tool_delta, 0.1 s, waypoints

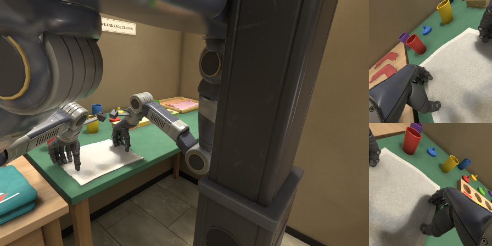R -240 398 791, 1 100 -6, -76 5 64, 60, tips 15 10 124, 21 84 126, 4 86 125, -12 84 121, -27 86 109. L -367 397 634, 7 100 0, 76 -5 -64, 60, tips 15 -10 125, 21 -84 125, 4 -85 125, -13 -84 121, -27 -86 109. Base. Camera 417, 2 33 94, 100 -7 0

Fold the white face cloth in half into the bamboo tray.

R501492501501500499497t500500500i500500500m500497499r499500501l500500500 L499508500499500499498t500500500i500500501m500503500r500500500l500500500 B500500500
